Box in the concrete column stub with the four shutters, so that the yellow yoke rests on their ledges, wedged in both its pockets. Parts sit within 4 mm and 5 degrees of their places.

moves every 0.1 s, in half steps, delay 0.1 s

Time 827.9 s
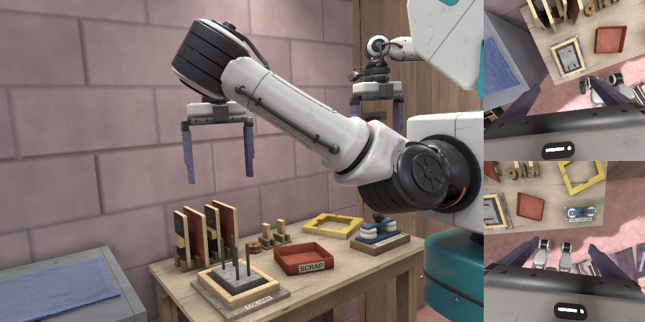C507 R594525477500600500595500532128e665470456 L486534435500600500595500533128e491480361

hold
B501500503
B503500511
B506500521
B509500532
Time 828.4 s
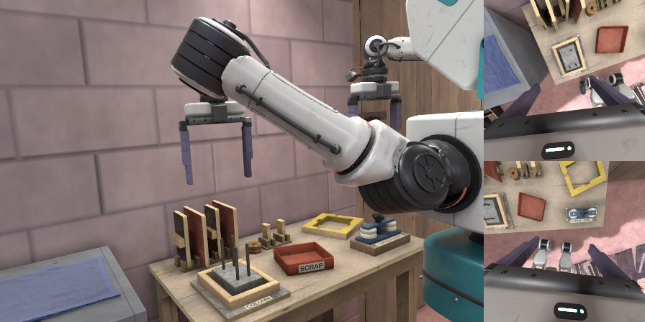C507 R591525478500600500594500534128e664470457 L484534432500600500594500535128e491480359

R498500500 L498500499 B512501542
B514501551
R498500499 B516501559
L500500498 B518501565
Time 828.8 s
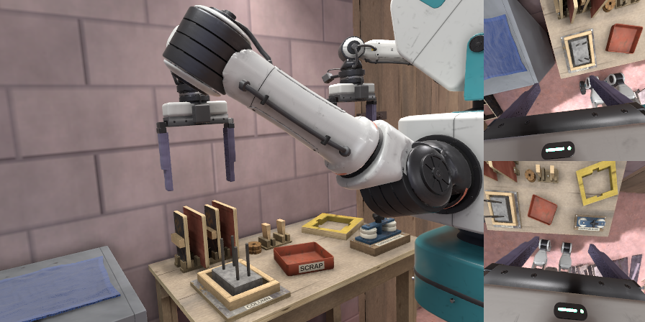C507 R574525478500600500588500547128e650470467 L474534418500600500588500547128e491480348

B520501570
B521501574
R498500500 B521501577
B522502578
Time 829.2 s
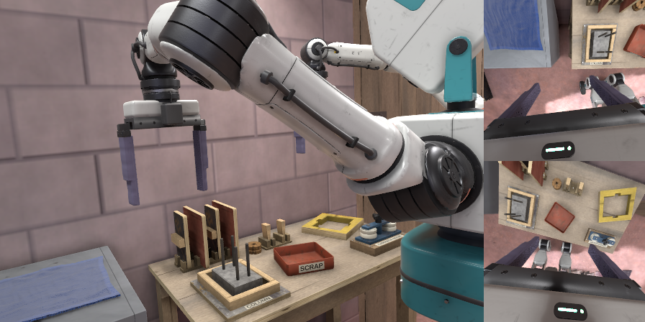C507 R547525475500600500576500565128e625470480 L463534394500600500576500566128e495480330

R500500498 B522502577
B521502575
B519501571
L502500500 B518501566
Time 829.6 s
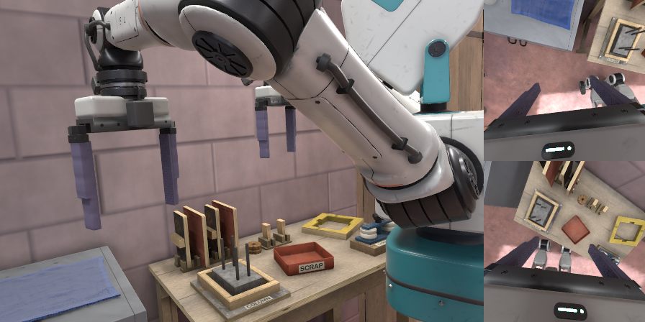C507 R520525464500600500558500581128e594470487 L457534366500600500558500581128e503480311

B516501559
B514501552
L500500500 B512500543
R502500501 B510500534
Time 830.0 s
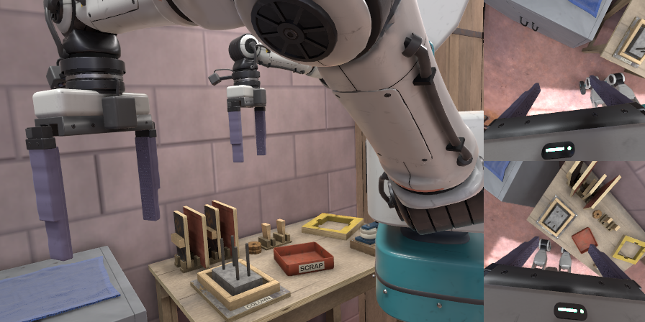C507 R502525452500600500543500590128e570470488 L458534345500600500543500590128e513480298

B507500523
R500500502 L500500502 B503500513
L499500502
R502500501 L500498502
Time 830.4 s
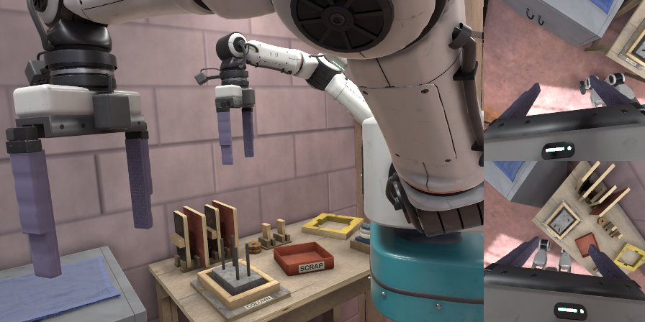C507 R496525448500600500537500593128e559470487 L458534338500600500537500593128e518480293

hold
hold
hold
R500498500 L500498500
R500488500e500488500 L500488500e500488500
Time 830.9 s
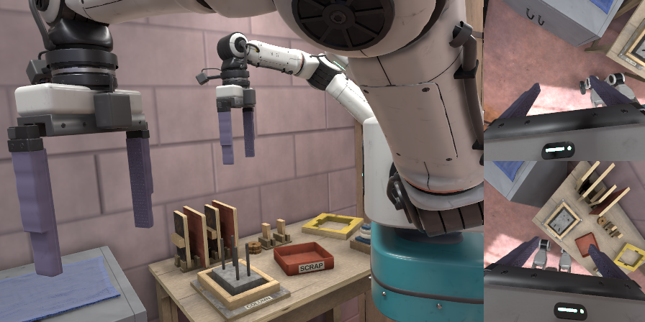C507 R497525448500600500538500593128e560470487 L458534338500600500537500593128e518480294

R500476500e500474500 L500474500e500474500
R500464500e500464500 L500462500e500464500
R500454500e500460498 L500454500e500458502
R500450500e500458498 L500452500e500456502
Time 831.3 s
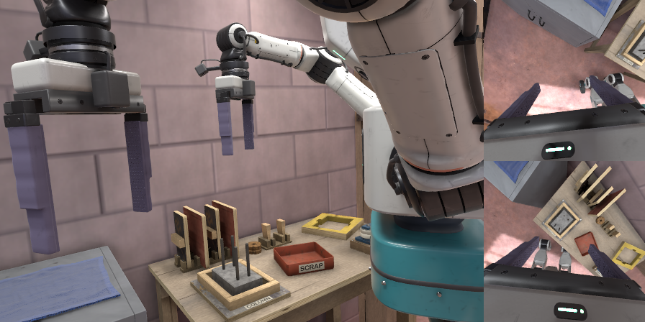C507 R497518448500600500538500593128e560465487 L458527338500600500537500593128e518475294

R500454500e500458498 L500454500e500456502
R500458500e500458500 L500458500e500458500
R500460500e500458500 L500460500e500460498
R500458500e500458500 L500458500e500460500
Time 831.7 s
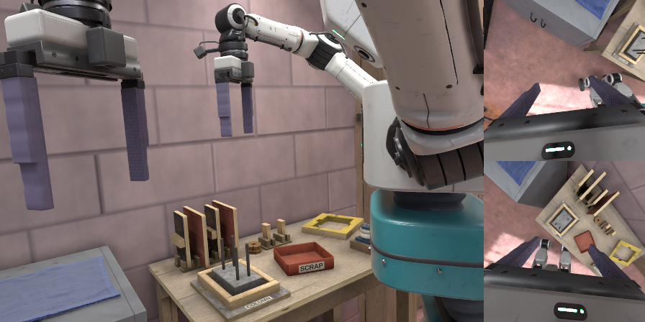C507 R497508448500600500537500593128e560456487 L458517338500600500537500593128e518465294

R500460500e500460500 L500460500e500460500
R500462500e500460500 L500462500e500460500
R500462500e500460500 L500462500e500460500
R500460500e500460500 L500460500e500460500
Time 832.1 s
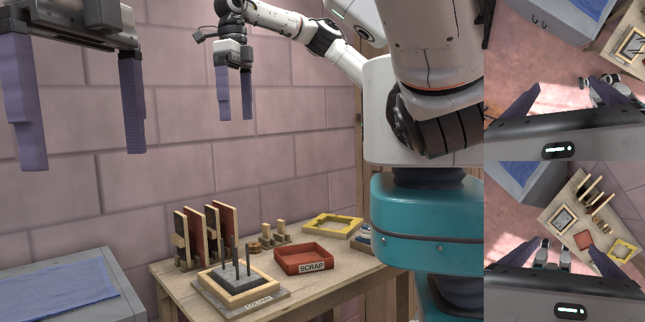C507 R497499448500600500538500593128e560446487 L458508338500600500537500593128e518456294

R500460500e500460500 L500460500e500460500
R500464500e500462502 L500464500e500462498
R500474500e499464504 L500474500e499466496
R500488500e499478504 L498488500e499480496
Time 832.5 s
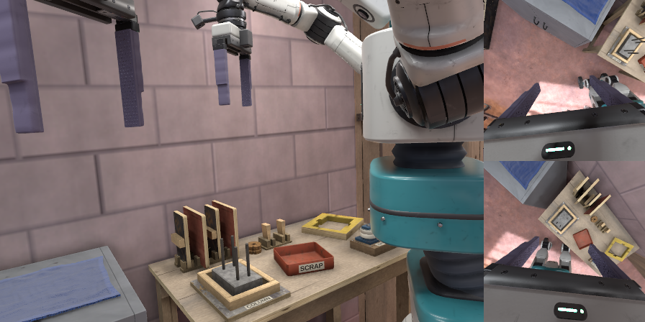C507 R497491448500600500538500593128e560438487 L458500338500600500537500593128e518447294

hold
hold
hold
hold
R491516515500508500460
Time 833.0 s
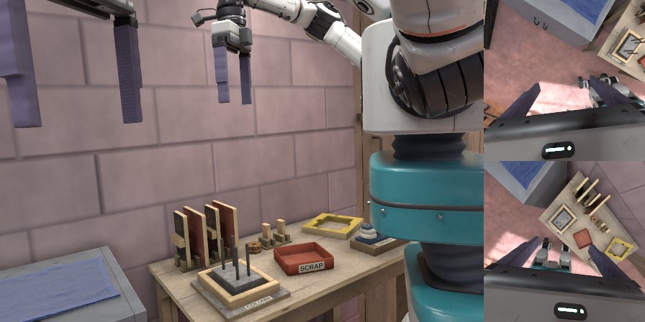C507 R497490448500600500538500593128e560435488 L458499338500600500537500593128e517445294

R483536531500516500460
R474560546500524500460
R468578555500530500500
R467586558500530500460e489530523
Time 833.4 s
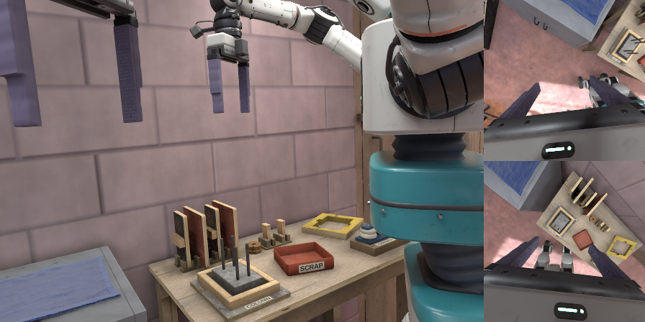C507 R494498454500600500548500588124e559438491 L458499338500600500537500593128e517445294

R467586558500530502460
R469584559500528502460
R470584563500526500460
R470586563500524500478
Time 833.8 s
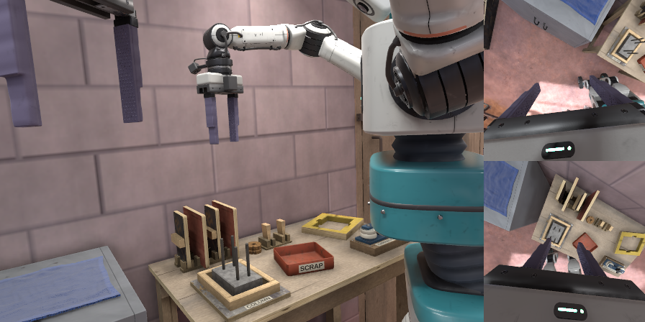C507 R486517467500600500566500575056e555446496 L458499338500600500537500593128e517445294

R472586561500522502500e483536515
R472586561502520501500
R472584561502518501500e480556517
R470586561500514502500e478568520
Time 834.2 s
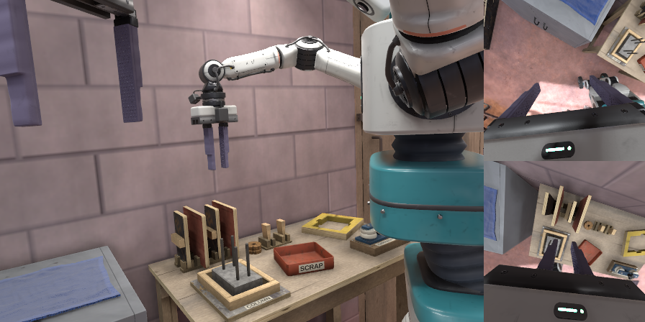C507 R480536481500600500578500562034e551455500 L458499338500600500537500593128e517445294

R469586559500510502500
R472578552500508500500
R476566543500506500500
R484544529
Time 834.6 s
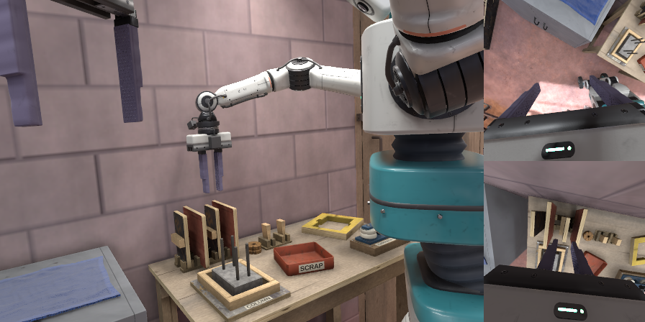C507 R474555493501600500584500555034e546470502 L458499338500600500537500593128e517445294

R491522515
R495506505 L502500500
hold
R500500500
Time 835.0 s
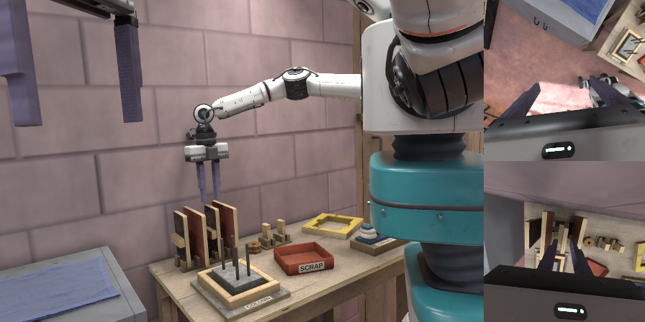C507 R471561498500600500584500554034e544475501 L458499338500600500537500593128e518445294

hold
hold
hold
R500518500500502500500
R500538500
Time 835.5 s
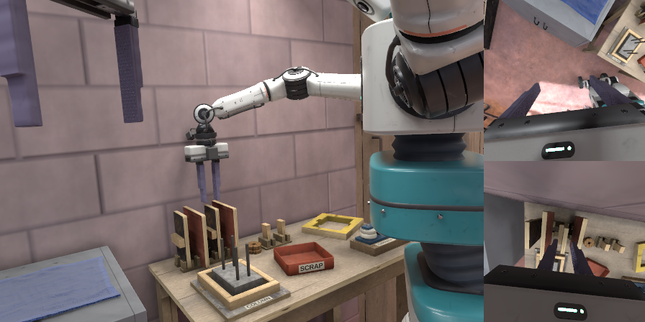C507 R471562498500600500584500554034e544475501 L458499338500600500537500593128e518445294

R500550500
R498550500500500502500
R500544500
R500536500
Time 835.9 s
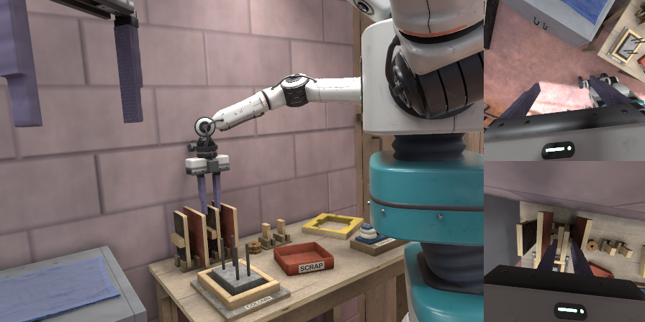C507 R471572498500600500585500553034e542480501 L458499338500600500537500593128e518445294

R500520500
R500506500
hold
R500500500500500500466
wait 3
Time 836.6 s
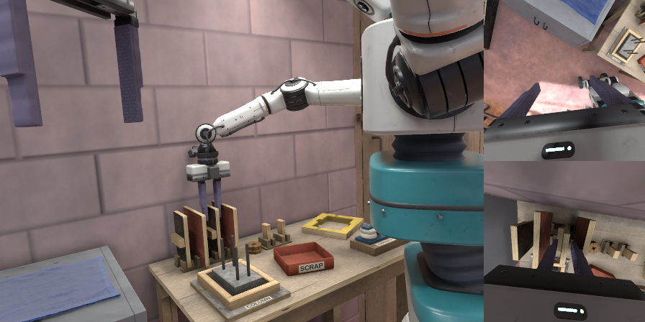C507 R471576498500600500585500553034e542483501 L458499338500600500537500593128e518445294

hold
hold
hold
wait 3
R500486500
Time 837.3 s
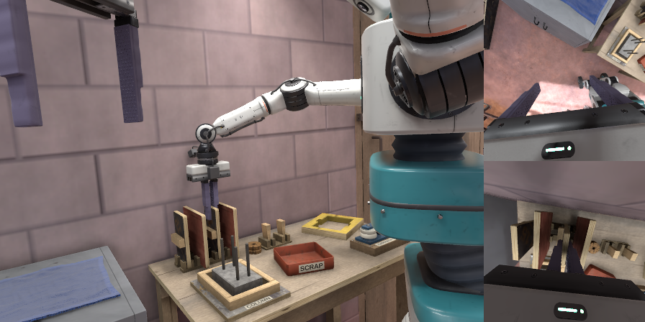C507 R471576498500600500585500553011e542483501 L458499338500600500537500593128e518445294

R500470500
R500456500
R500448500
R500456500
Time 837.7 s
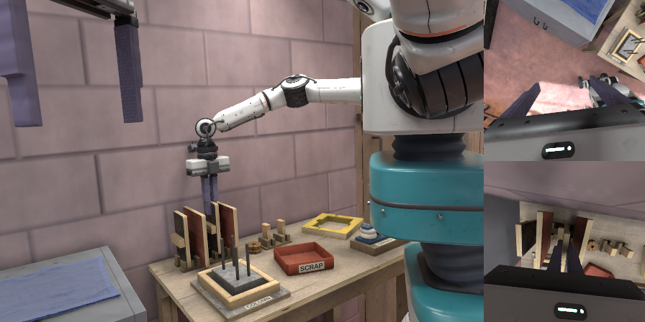C507 R471571498499600500585500553011e543480502 L458499338500600500537500593128e518445294

R500470500
R500486500
hold
hold
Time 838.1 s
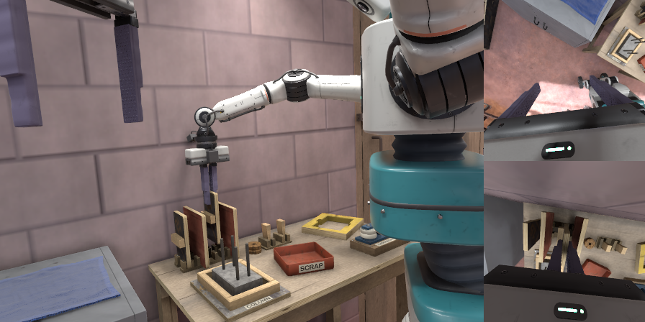C507 R471564498500600500585500553011e544477502 L458499338500600500537500593128e518445294

hold
R514498482500492500500e505482503
R528498462500484500500
R544498444500476500500
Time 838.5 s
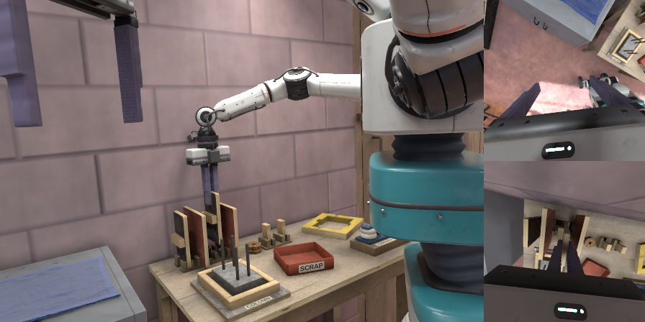C507 R473564495500600500582500557011e544475502 L458499338500600500537500593128e518445294

R556500428500468500500
R563500423500464500500
R566498424500464498500
R569498427500464498500
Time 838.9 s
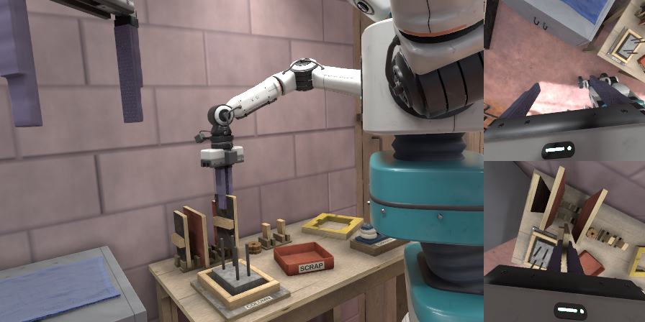C507 R486564480499600501566500575011e550468506 L458499338500600500537500593128e517445294

R571500431500464498500e515476502
R571500429500466498500e510476498
R570500425500466498500e502480493
R567498420500464498500e495482487
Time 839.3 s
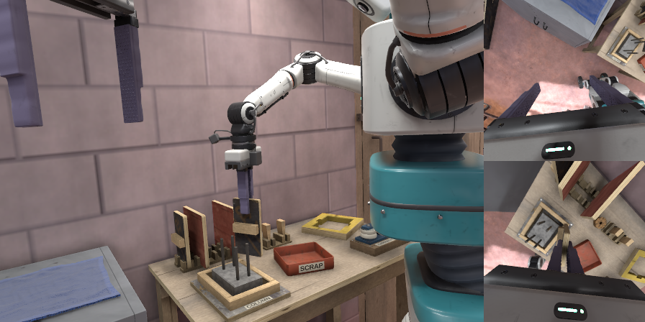C507 R503564462499600501541500591011e553462506 L458499338500600500537500593128e518445294

R560498417498464499500e486486479
R551500422500464498500e479490472
R540500428500464498500e476494469
R525500436498464499500e476498469
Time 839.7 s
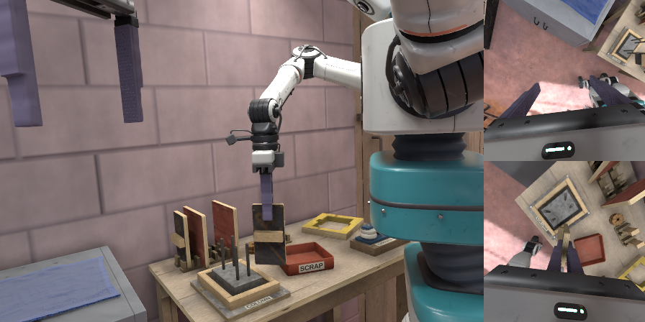C507 R514564447499600501517499599011e550460502 L458499338500600500537500593128e518445294

R510500448498464500500
R496498458500464500500
R486498466500464500500
R475500473500466500500
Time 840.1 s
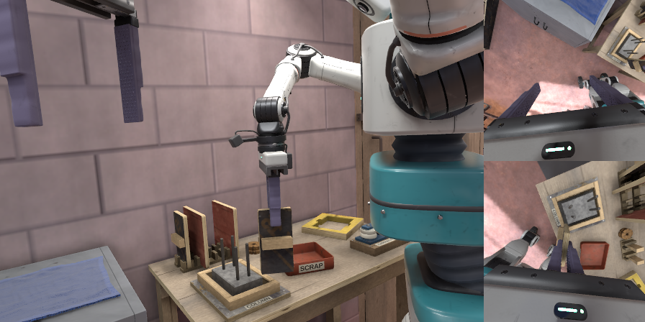C507 R514563435500600500486500599011e544461494 L458499338500600500537500593128e518445294

R467500481500466500500
R459500485498464500500
R454500491500466500500
R455500495500470502500
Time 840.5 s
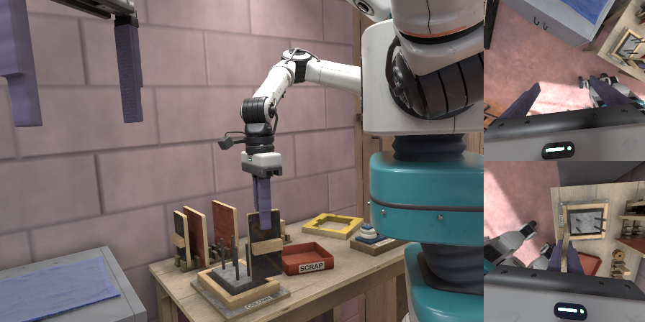C507 R507564432500600500463500593011e541464492 L458499338500600500537500593128e518445294

R460498497500474502500
R471498499500482500500
R484498500500490500500
R494498499
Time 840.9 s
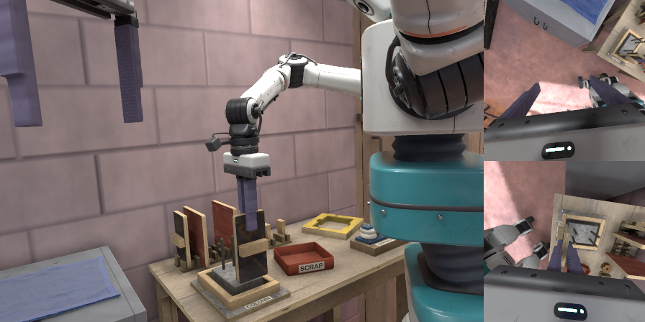C507 R500563431500600500448500585011e538467489 L458499338500600500537500593128e518445294

hold
hold
R500500500
hold
hold
R500500500
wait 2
R499512502
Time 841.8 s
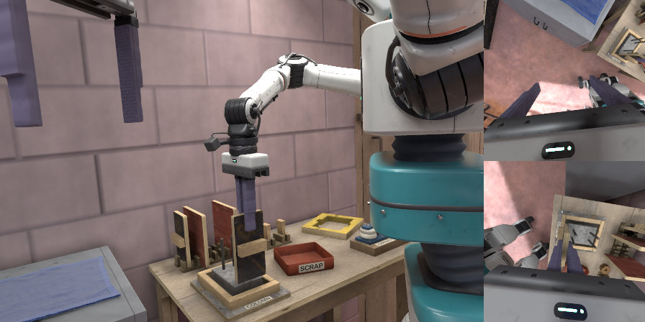C507 R499563431500600500447500585011e538468489 L458499338500600500537500593128e518445294

R497524503e495508495
R497526505
R497522505
R499522502
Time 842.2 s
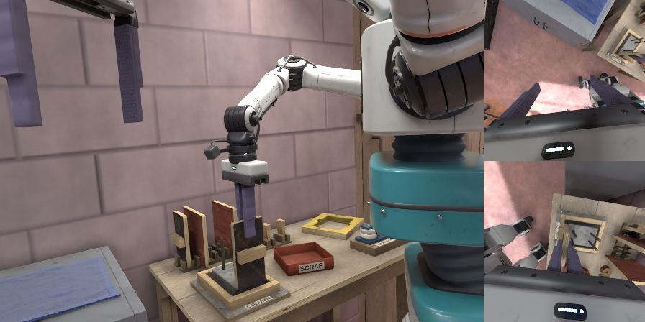C507 R498569432500600500447500585011e537470488 L458499338500600500537500593128e518445294

R500524500
R500524500
R500522500
R500518500
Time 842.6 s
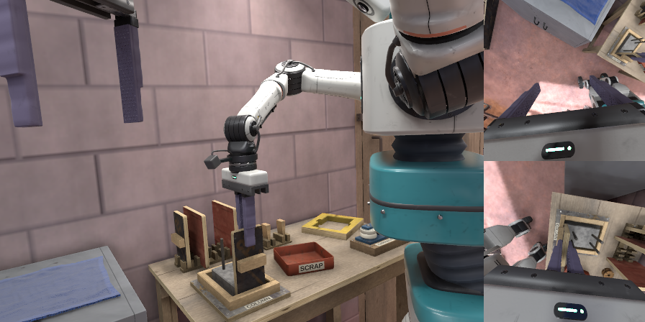C507 R498573432500600500447500585011e536472488 L458499338500600500537500593128e518445294

R500512500
hold
hold
R500502500500500500518
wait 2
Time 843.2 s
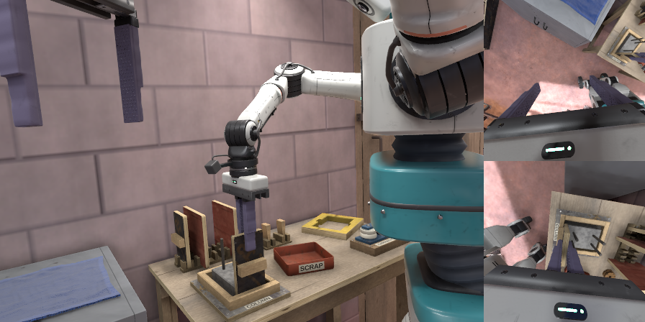C507 R499576432500600500447500585011e535474488 L458499338500600500537500593128e518445294

hold
hold
hold
R500498500
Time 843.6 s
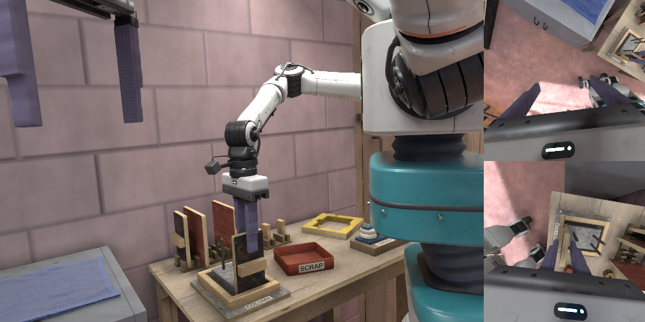C507 R498576432500600500447500585029e535474488 L458499338500600500537500593128e518445294

R500494500
R500482500
R500468500
R500454500500500500505
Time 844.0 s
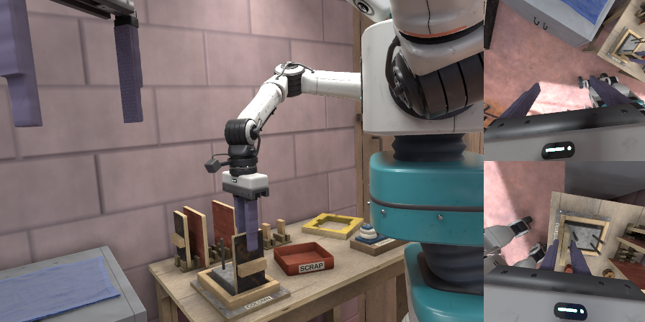C507 R498573432500600500447500585029e536472488 L458499338500600500537500593128e518445294

R500444500500502500500
R492450508499508502500e514468507
R482472517497518505500
R473490525498528507500
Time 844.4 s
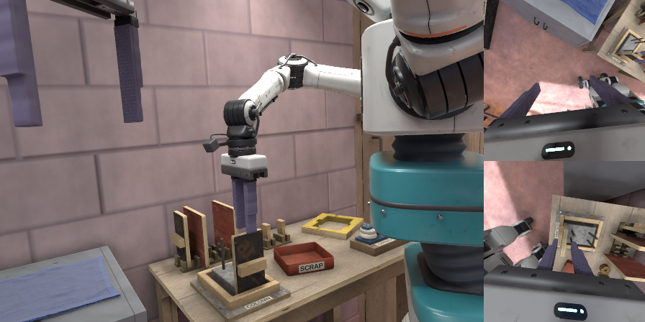C507 R498563432499600499449500586034e538467490 L458499338500600500537500593128e518445294

R466496531496532507500
R465496533496534509500
R465498533498534509500
R465498533499534511500
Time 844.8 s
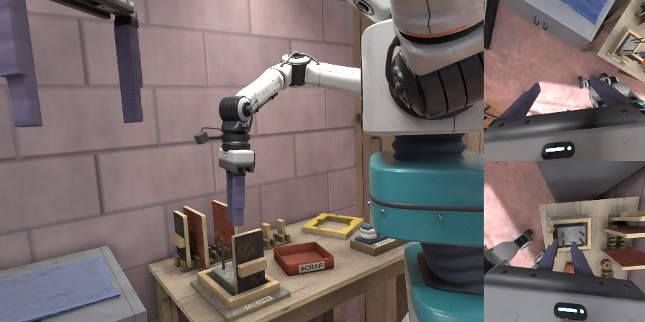C507 R491561439493600498471500596034e541466493 L458499338500600500537500593128e518445294

R465498535499534511500
R465498535499534511500
R465500535500534510500
R464500536500534510500e501490496
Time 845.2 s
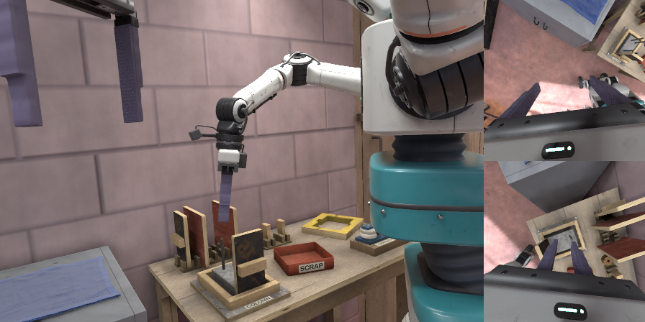C507 R483561446485599499497500600034e543466496 L458499338500600500537500593128e518445294

R464498536500536510500e498490492
R464498538502536510500
R463498540502534510500
R461500541504532509500
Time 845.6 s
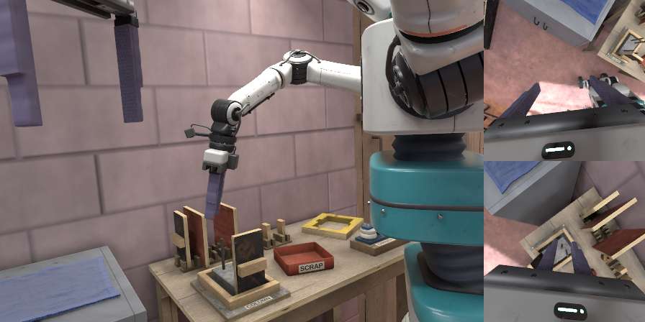C507 R475561454478597505524500597034e543464495 L458499338500600500537500593128e518445294

R457500544504534509500
R456500546504534509500
R456500548506534509500
R456500548506534509500
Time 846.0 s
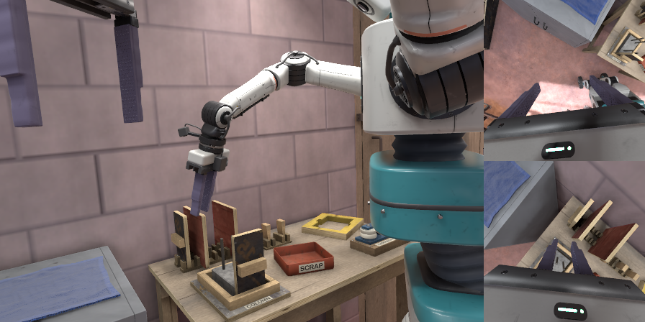C507 R466561464474596514548500588034e540466492 L458499338500600500537500593128e518445294

R457500550506534509500
R457502552506534509500e482528484
R458502554508534508500e481534482
R462502553508532508500
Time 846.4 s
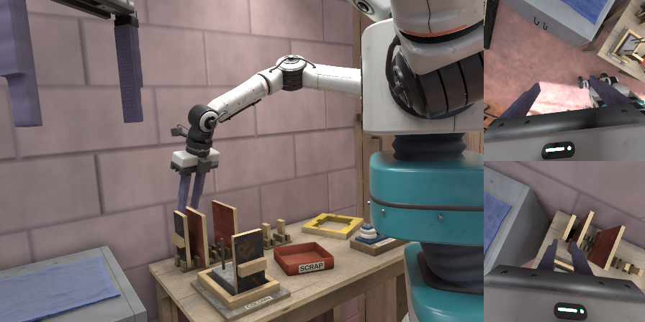C507 R456561475474593526570500572034e537470488 L458499338500600500537500593128e518445294

R466500546508528506500
R475498533505520505500
R484498518503512503500
R492498510502506501500
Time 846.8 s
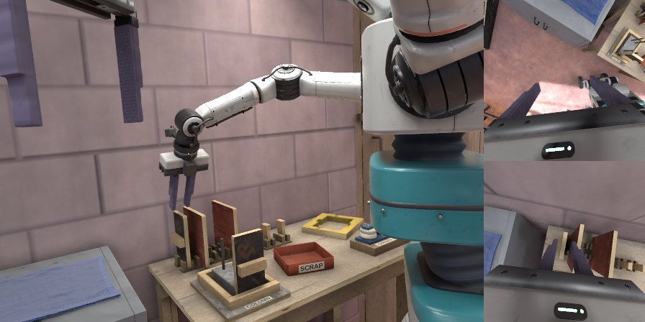C507 R449561485476590535583500555034e533476483 L458499338500600500537500593128e518445293

hold
hold
R500502500
hold
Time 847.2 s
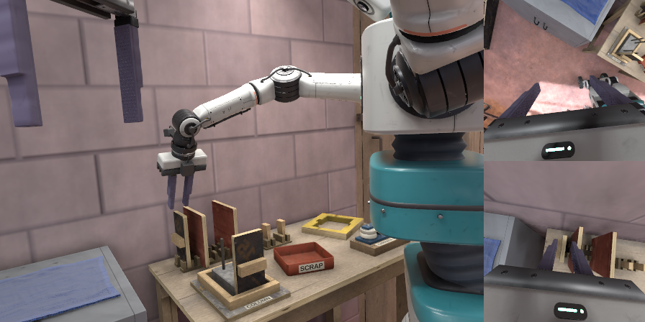C507 R448561486477590537585500553034e532477481 L458499338500600500537500593128e518445293

hold
hold
R500518500
R500536500
R500548500
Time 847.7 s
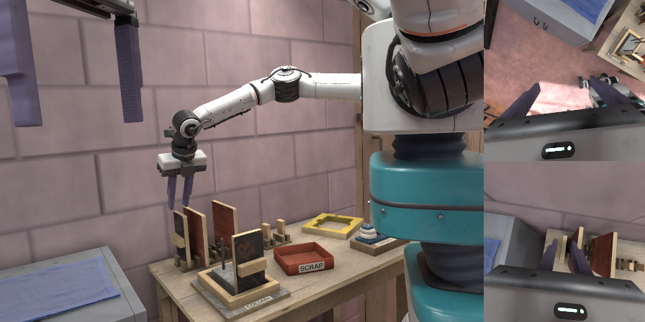C507 R448562486477590537585500553034e532478481 L458499338500600500537500593128e518445294

R498548499e496542501
R500544498
R500536502
R500520500
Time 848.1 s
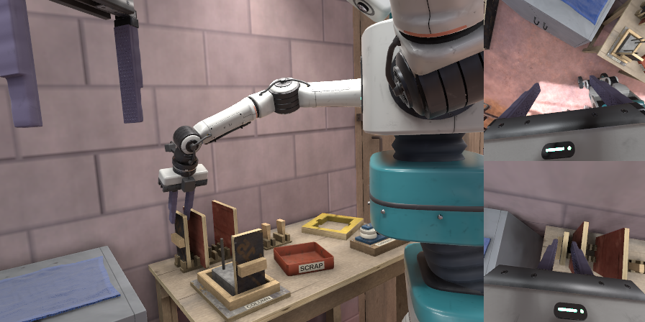C507 R448573486477590537585500553034e531486481 L458499338500600500537500593128e518445294

hold
hold
R500500500500500500466
hold
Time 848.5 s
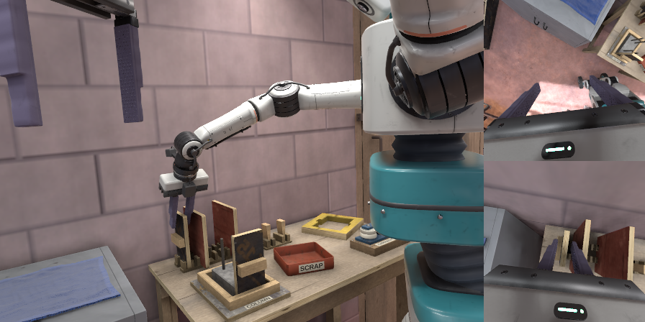C507 R448575486477590537585500553034e531487481 L458499338500600500537500593128e518445294

hold
hold
hold
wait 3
R500486500
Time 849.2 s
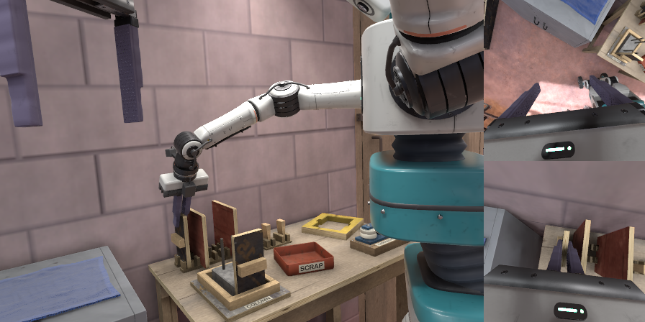C507 R448575486477590537585500553011e531487481 L458499338500600500537500593128e518445294

R500472500
R500456500
R500448500
R500454500
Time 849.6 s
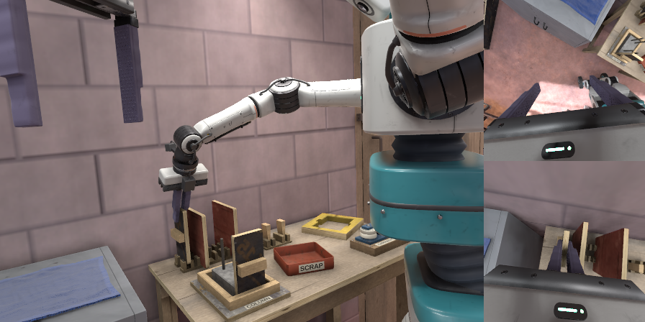C507 R448570486477590537585500553011e531484482 L458499338500600500537500593128e518445294

R500470500
R500486500
hold
hold
